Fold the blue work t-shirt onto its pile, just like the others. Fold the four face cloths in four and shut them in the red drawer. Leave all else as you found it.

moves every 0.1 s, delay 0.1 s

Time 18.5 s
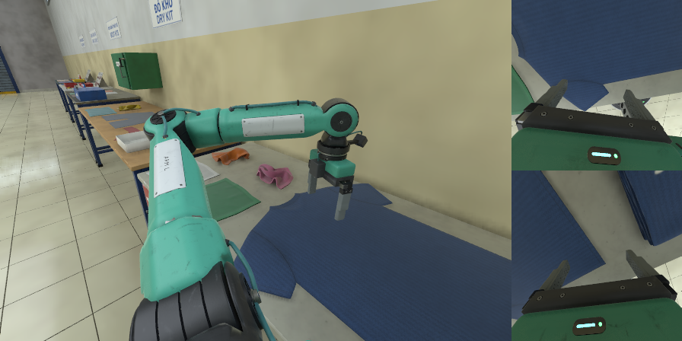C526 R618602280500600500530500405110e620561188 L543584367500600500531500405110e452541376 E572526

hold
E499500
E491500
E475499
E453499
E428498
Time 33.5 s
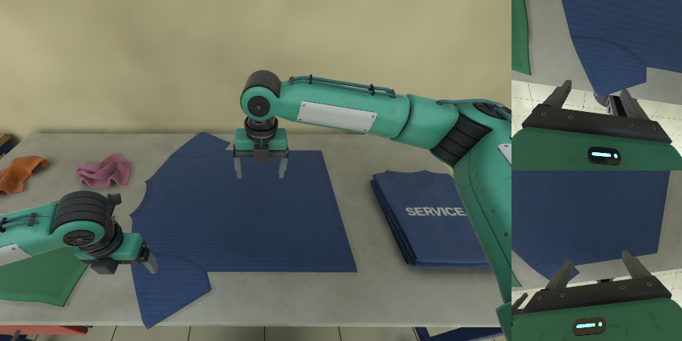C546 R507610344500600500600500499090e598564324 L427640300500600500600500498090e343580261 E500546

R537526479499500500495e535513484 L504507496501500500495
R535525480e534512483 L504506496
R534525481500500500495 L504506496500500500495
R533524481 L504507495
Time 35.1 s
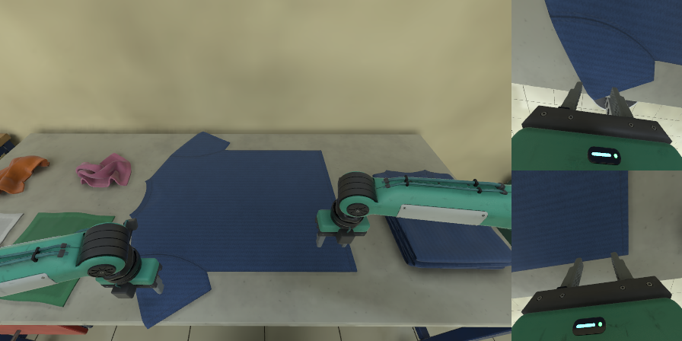C546 R552649319500600500600500499050e639578292 L433654293500600500600500498050e346588263 E500546

R517519490500500500497e510503485 L505510494501500500497
R516518491e509503486 L505510494
R515517492 L505511493500500500500
R514517492 L506512492
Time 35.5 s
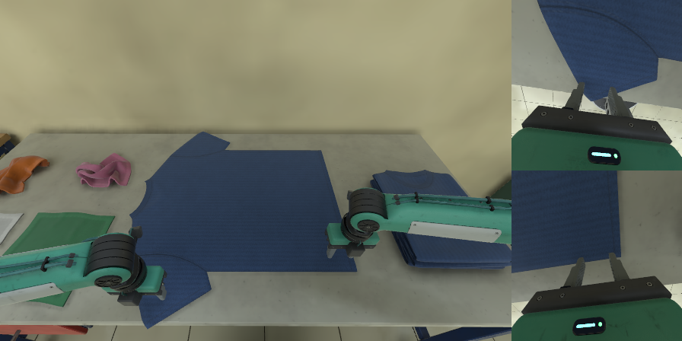C546 R560658315500600500600500499047e645580283 L435659291500600500600500498047e348592264 E500546

R512516493500500500495 L506513492500500500495
R511516494 L506513491
R509514494 L506512492
R506508496 L504507495
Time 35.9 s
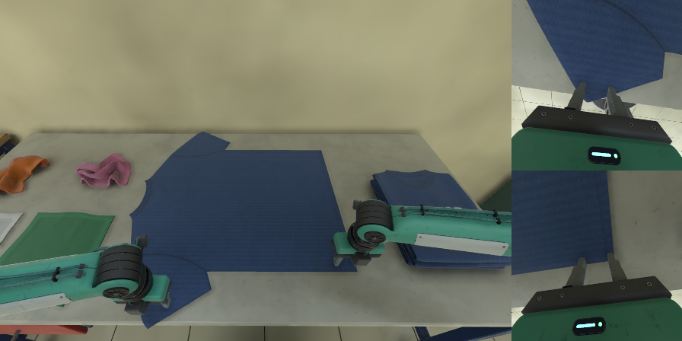C546 R565665312500600500600500499042e647582279 L438665288500600500600500498042e349597264 E500546

L501502497
hold
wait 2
R500500500
hold
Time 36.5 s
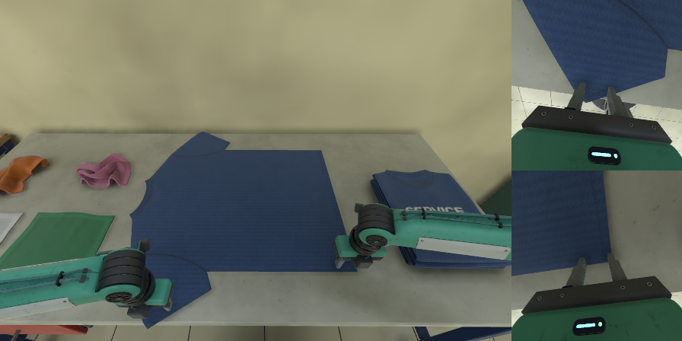C546 R565665312500600500600500499042e647582278 L438665287500600500600500498042e350597264 E500546

L499500500
hold
hold
hold
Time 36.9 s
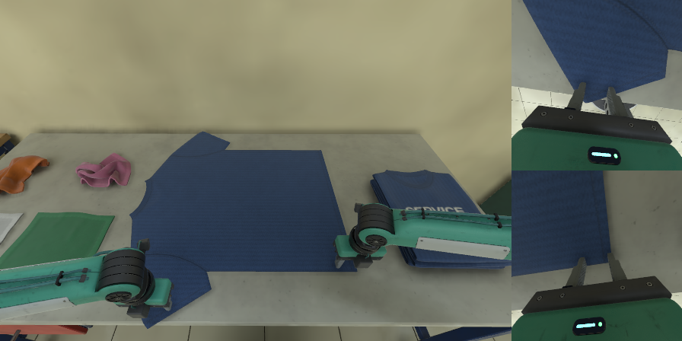C546 R565666312500600500600500499042e647582278 L438666287500600500600500498042e349597264 E500546

R499500498 L500501499
R497503498 L500503499
R496504498 L500504499
R498503499 L500503499
R500502499 L500503499
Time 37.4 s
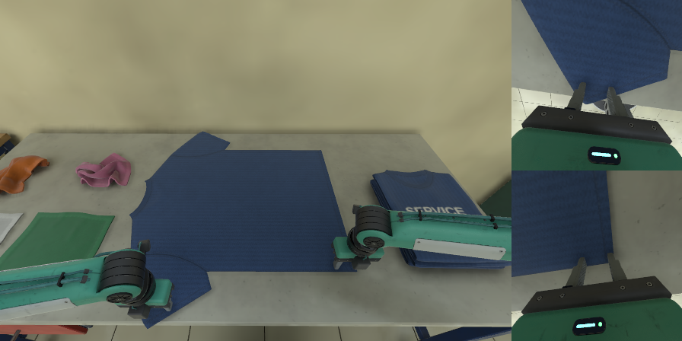C546 R564667312500600500600500498042e646583279 L438667287500600500600500498042e350598264 E500546

R500502499 L500502499
R500502499 L500502499
R500502499 L500502499
R500502499 L500502499
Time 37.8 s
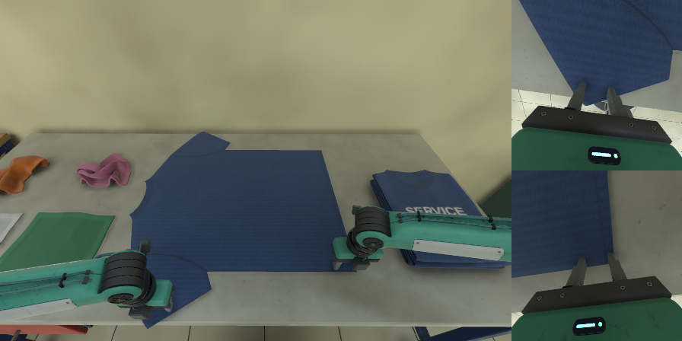C546 R564668312500600500600500498042e646583279 L438668287500600500600500498042e350598264 E500546

L500502499
hold
L500502499
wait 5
R499502499500500500494 L501501499500500500494
R497502499 L502501499
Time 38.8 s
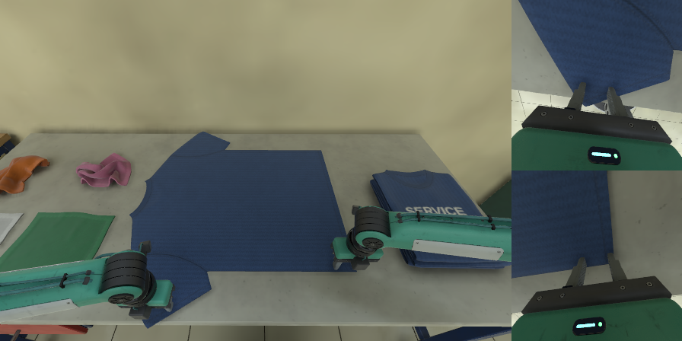C546 R564668312500600500600500498036e646584280 L438668288500600500600500498036e350598264 E500546

R495502499500499500494 L503502499500500500494
R495502499 L503502499
R496502499499500501494 L503502499500500500494
R496502498 L503501499
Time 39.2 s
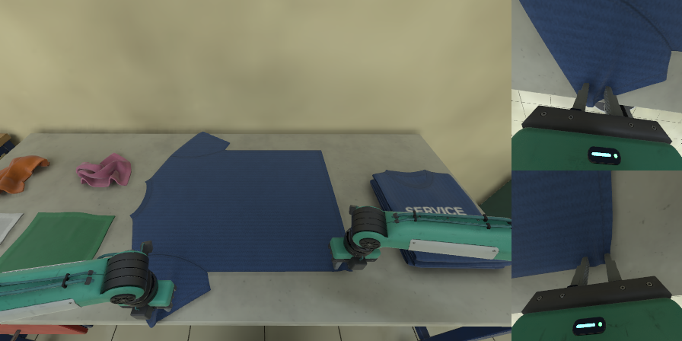C546 R562668312500600500600500499024e645584281 L439668288500600500600500498024e351599265 E500546

R496502498500500500494 L502501499500500500494
R496502498500500500500 L502502499
R496502499500500500493 L502502499500500500494
R497502499
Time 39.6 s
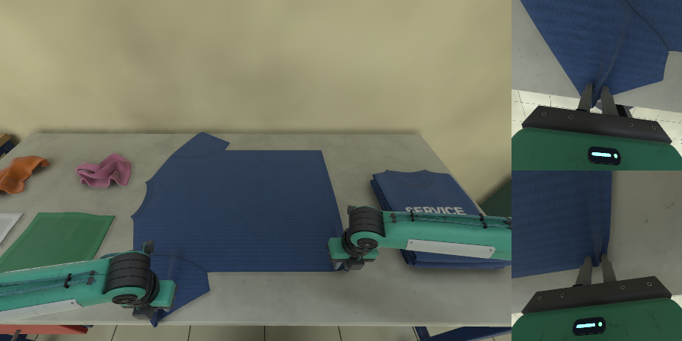C546 R561668312500600500600500499012e644585282 L440668287500600500600500498012e351600265 E500546

R497502499500500501496 L501502499500500500496
L501501499
R498501498499500500495 L501502499500500500495
R498502498499500500500
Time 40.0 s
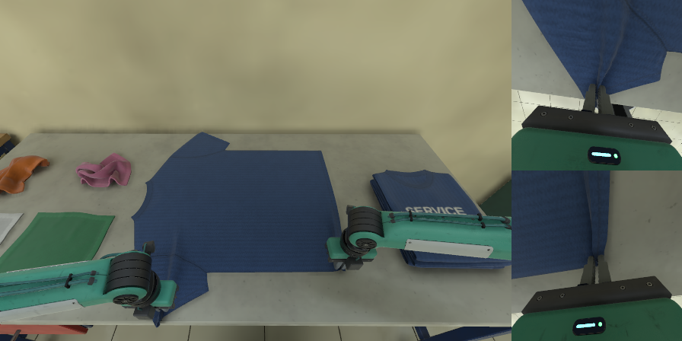C546 R560668312500600501600500499003e644585282 L440668287500600501600500498003e351600265 E500546

hold
L501501499
hold
hold
L500502499
R500501499
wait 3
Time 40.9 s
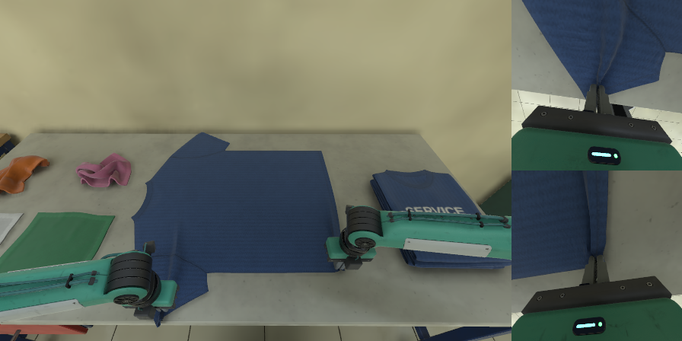C546 R560668312500600500600500499003e643585283 L440668287500600501600500498003e351600265 E500546

R500498499498500500500 L500495500498500500500
R500494500497500500500 L500488502496500500500
R500491501496500500500 L500483504495500500500
R500490502496500500500 L500481505496499500500
R500490502496500500500 L500481505496499500500
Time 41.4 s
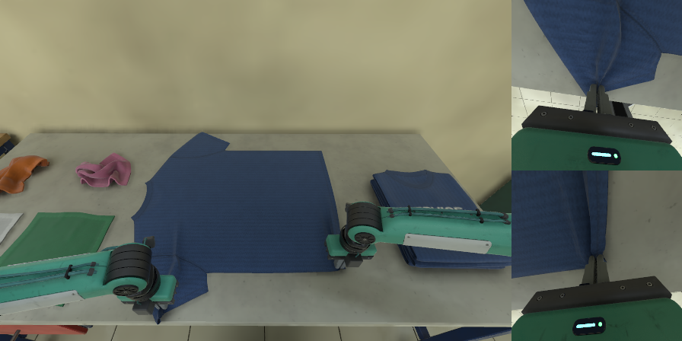C546 R560665312500600495600500499003e643584283 L440663289500600495600500499003e351598268 E500546

R500490503496500500500 L500481506496500500500
R500490504496500500500 L500481508496500500500
R501489505496499500500 L500481511496500500500
R501489506496500500500 L500481513496500500500
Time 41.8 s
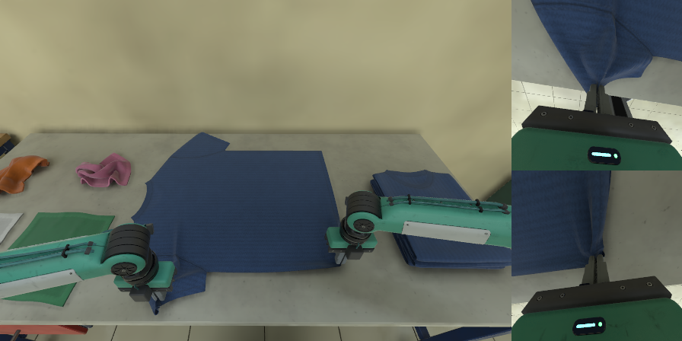C546 R560661314500599490600500499003e643582285 L440655292500599489600500500003e352596271 E500546

R500489508496500500500 L500480515496500500500
R500489508496500500500 L500480516496500500500
R500489509496500500500 L500480517496501500500
R500490509496500500500 L500480518496500500500
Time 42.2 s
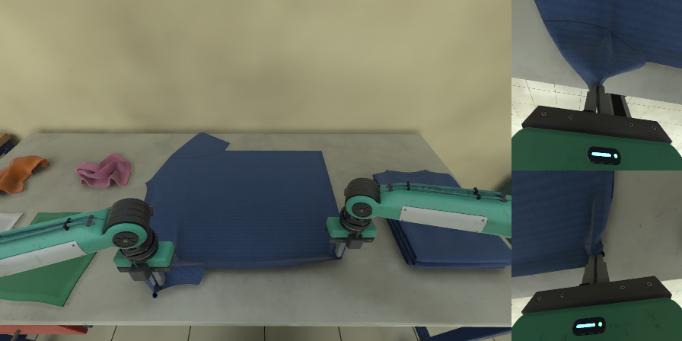C546 R560657317499599484600501499003e642581287 L440648297500599484600500500003e353594275 E500546

R500490510496500500500 L500479519496500500500
R500489511497500499500 L500479521496500500500
R500488512497500499500 L500479523496500500500e507492517
R500488512496500500500 L500480524496500500500
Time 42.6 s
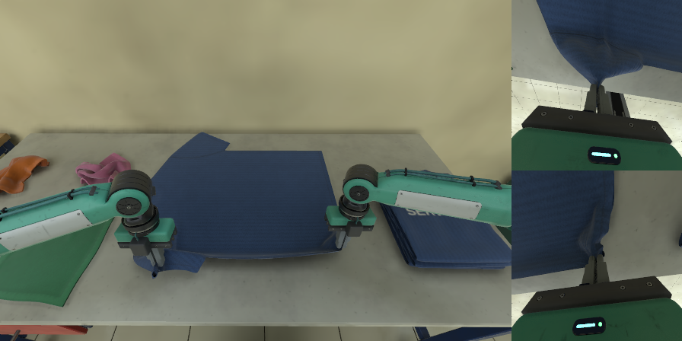C546 R560653322499598479600500499003e640580289 L440640306500598478600500499003e356592281 E500546

R501489513496500500500 L500480525497500500500
R501489513496500500500 L500479527497501500500e510491520
R500488514496500500500 L500478529496501500500e509481523
R500488516496500500500e490494513 L500478531496500500500e511474525
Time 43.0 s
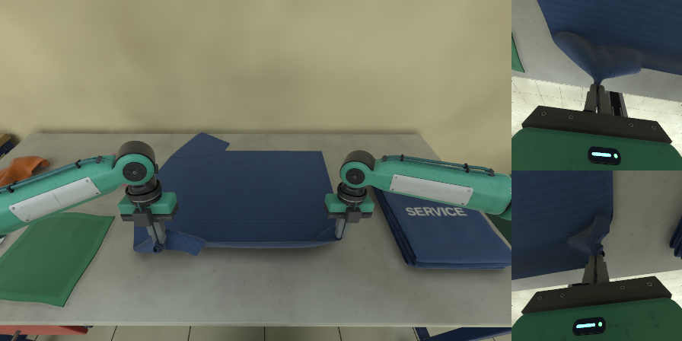C546 R560649327499596473600500499003e638578293 L440632317500596473600500499003e359589288 E500546

R500489517496500500500 L500478532496500501500e510475523
R500489517496500500500 L500479532496500500500e513475523
R500490516495500499500 L500481532496500500500e513473522
R500489517496500499500 L500481533496500500500e516470523
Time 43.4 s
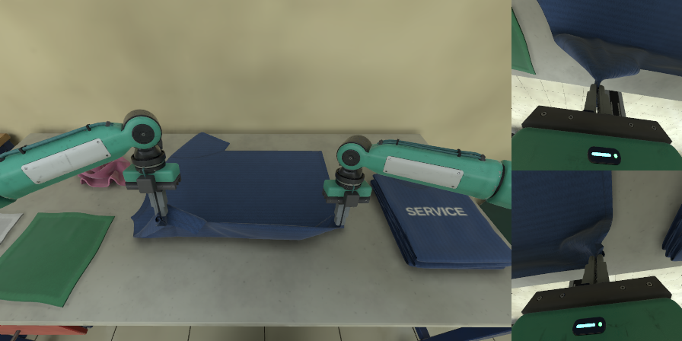C546 R560643335499594466600501499003e633576298 L441622332500594466600500499003e365575299 E500546

R500491516496500500500 L500483531496500500500e516471521
R501494510 L500489520e510480513
Le504494505
hold
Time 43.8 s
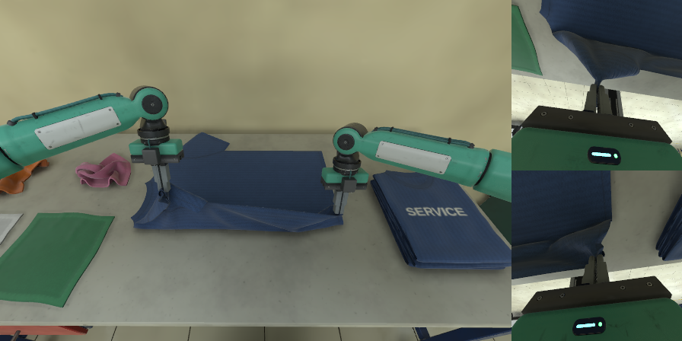C546 R560640340499592462600501499003e630575301 L441616342500592461600500499003e369566304 E500546

hold
hold
hold
hold
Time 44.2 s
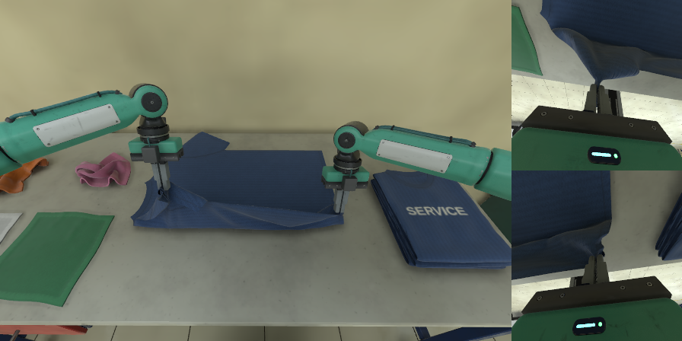C546 R560640341499592462600500499003e631575301 L441616342500592462600500499003e369567305 E500546

hold
L500499499
hold
hold
R500499499
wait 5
R500499498 L500499498 B501500500
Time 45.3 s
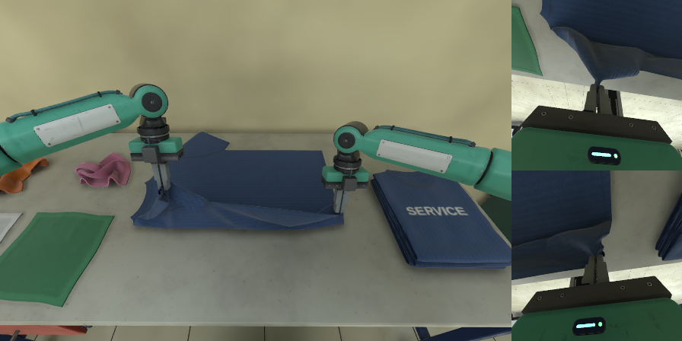C546 R560640341499592462600500499003e631575301 L441616342500592461600500499003e369567305 E500546

R500499496 L500499496 B502500500
R500499495 L500499495 B504500500
R500500494 L500499494 B506500500
R500500492 L500499492 B507500501
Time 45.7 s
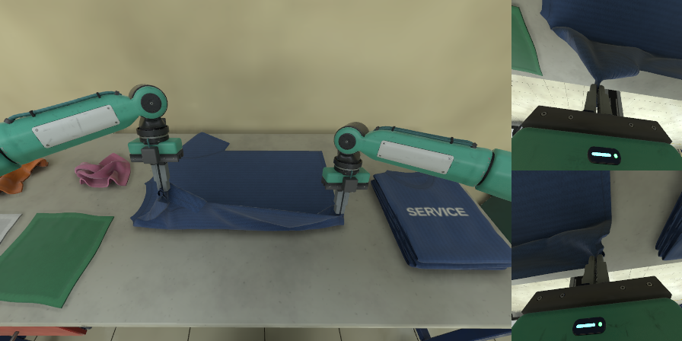C546 R560640339499593462600500499003e631575301 L441616341500592462600500499003e368567304 E500546

R500500491 L500500491 B508500501
R500499489 L500499489 B510500500
R500498487 L500499487 B511500500
R501499487 L500499487 B512500500
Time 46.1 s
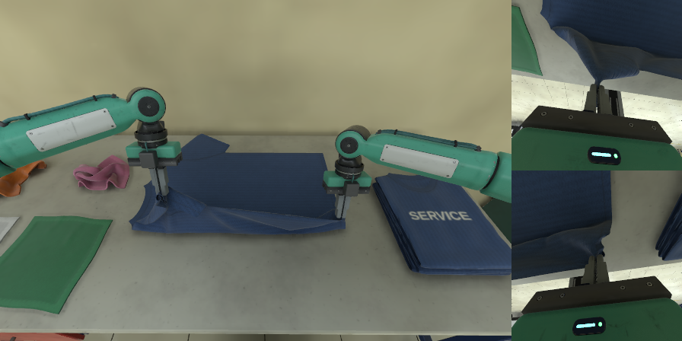C546 R560640335499593462600500499003e633575299 L441616337500592462600500499003e366567302 E500546

R500499486 L500499486 B513500500
R500499484 L500499485 B514500500
R500499484 L500500484 B515500501
R501499483499500500500e505496495 L500499483 B516500501
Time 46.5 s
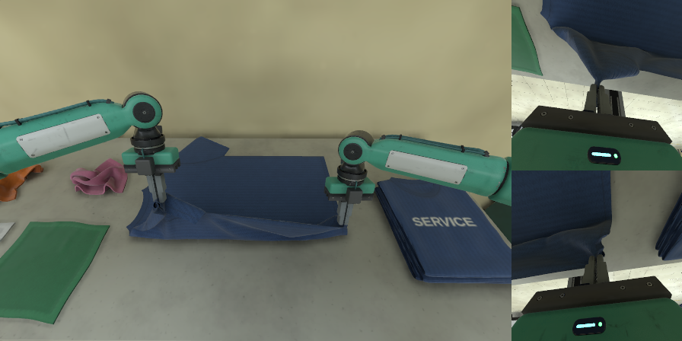C546 R560640329499593462600500499003e636575296 L441616331500592462600500499003e364567300 E500546

R500499483e505497495 L501499483 B517500500
R500499482 L501499483 B517500500
R500500482 L500500482 B517500500
R501499481 L500499481 B517500500
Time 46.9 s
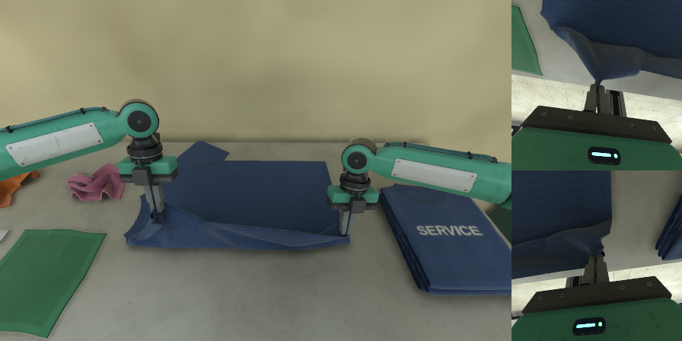C546 R561640322499592461600500499003e638575293 L441616324500592462600500499003e361568297 E500546

R500499481 L500499481 B517500500
R500499482 L500498482 B517500501
R500499482 L500499482 B517500501
R500499482 L500499483 B517500500
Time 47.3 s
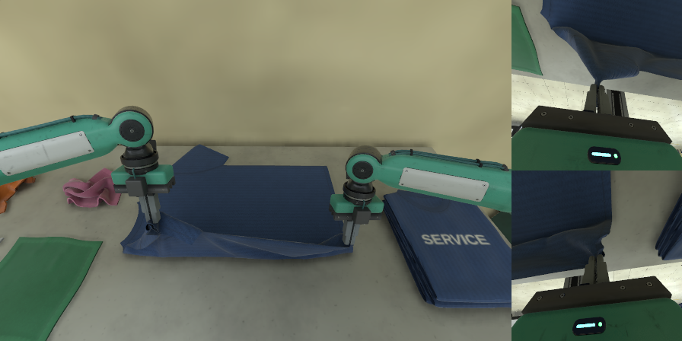C546 R561640315499592461600500499003e641575290 L441616317500592462600500499003e359568294 E500546

R501499482 L501499483 B517500500
R501499483 L501499484 B516500500
R500499484 L500499484 B515500501
R500499485 L500499485 B514500501
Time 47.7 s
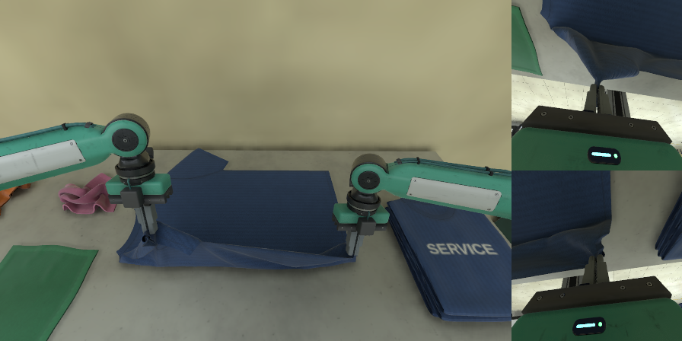C546 R561640309499592461600500499003e642575287 L441616311500592462600500499003e358568292 E500546

R500499486 L500499486 B513500500
R500499487 L500499487 B512501500
R500499489 L500499488 B511501500
R500499490 L500499489 B510500500
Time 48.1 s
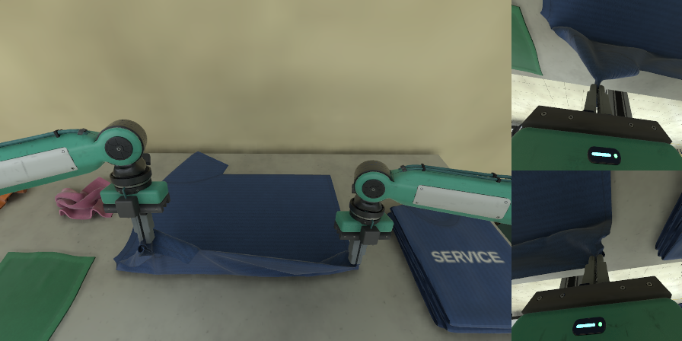C546 R561640303499592461600500499003e644576285 L441616305500592462600500499003e356568290 E500546

R500499491 L500500491 B508499500
R501500492 L501499493 B506500500
R501499493 L500499494500501500500 B505500500
R500499495 L499499495 B504500500
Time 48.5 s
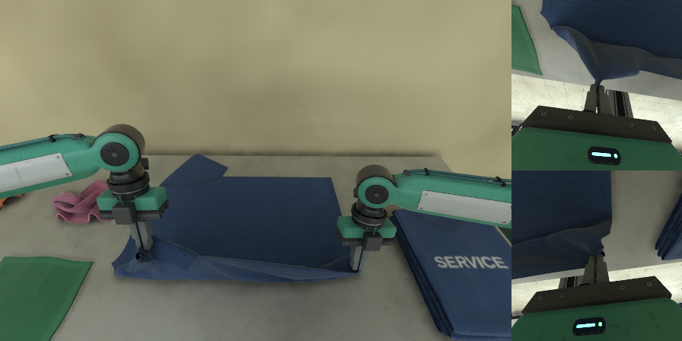C546 R561640300499592461600500499003e644576284 L441616303500592461600500499003e355568289 E500546

hold
R500500499
hold
R500499498
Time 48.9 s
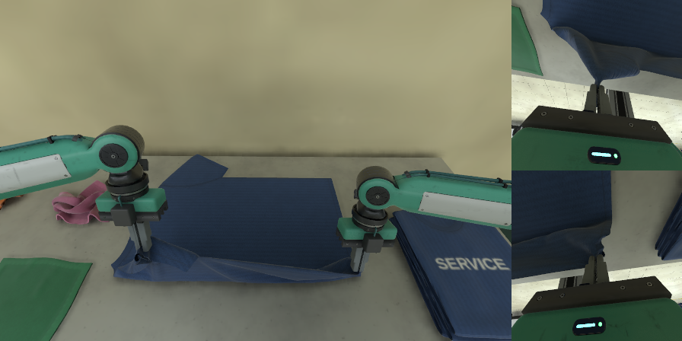C546 R561640300499592461600500499003e645576284 L441616302500592461600500498003e355568289 E500546

hold
L500499499
hold
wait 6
R500501505497500500500 L499505511497500500500
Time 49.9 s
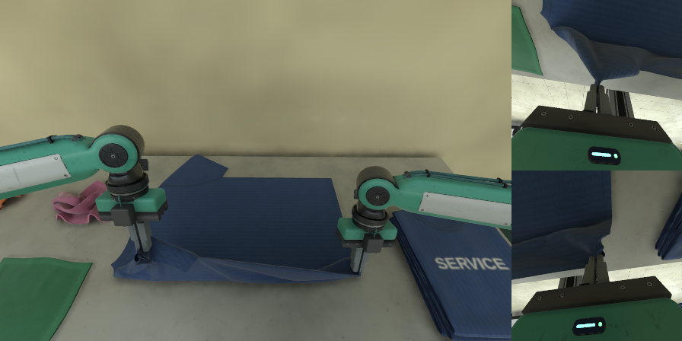C546 R561640300499592461600500499003e645576284 L441616302500592461600500498003e355568289 E500546

R501504512495500500500 L499511523495500500500
R501506516493500500500 L499515529493500500500
R501506516493500500500 L499516529493500501500
R501506514494500500500 L498516527494500501500
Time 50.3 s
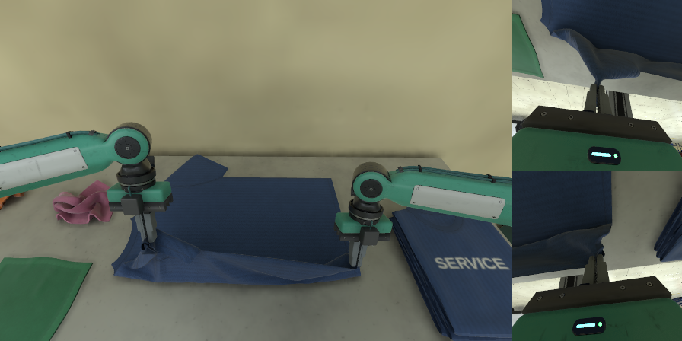C546 R561642305499589454600500499003e642578287 L440621311500589454600500499003e360572294 E500546

R502507513494500499500 L499516526494500500500
R502508512494500499500 L498517526494501500500
R501508513494500500500 L498519526494501500500
R501509513494500500500 L498520526494500500500
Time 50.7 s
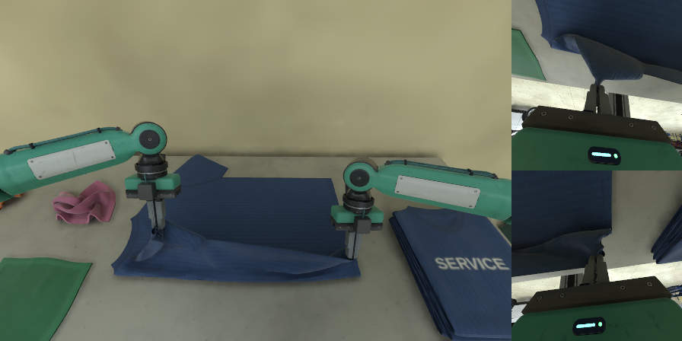C546 R562645311499584446600500498003e638580292 L440628323499584445600500498003e366576300 E500546

R502510512493500500500 L499521525494500500500e519507517
R502511512493500500500 L499521524494500501500e521499520
R502511512494500500500 L499520523494500501500e522498520
R501510510494500500500 L498519522494500500500e523506518
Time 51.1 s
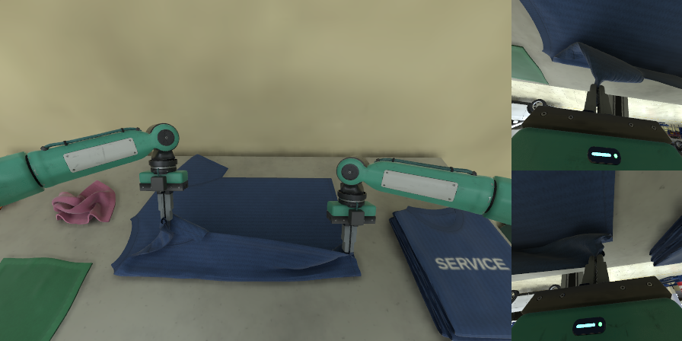C546 R562650316499578438600500498003e634583296 L439637334499578437600500498003e374577307 E500546

R501509509493500499500 L498519520494500500500e524504518
R501509509493500499500 L499519519494500500500e526502519
R501509509494500500500 L499518519494500500500e527504518
R501509508494500500500 L499518517494500500500e529506518
